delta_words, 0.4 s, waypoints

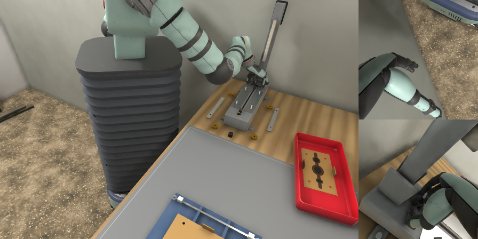R 361 553 910, 5 99 9, 87 0 -49, 15, tips 14 20 90, 14 59 92, 5 36 62. L -320 866 1253, -72 67 18, -69 -71 -12, 81, tips 13 10 103, 18 -89 104, 3 -89 105. Base. Camera 1366, 2 64 77, 100 -3 0

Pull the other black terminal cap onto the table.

R down 1 close 7t501505500i501495500m500500500 L right 0 B500500500
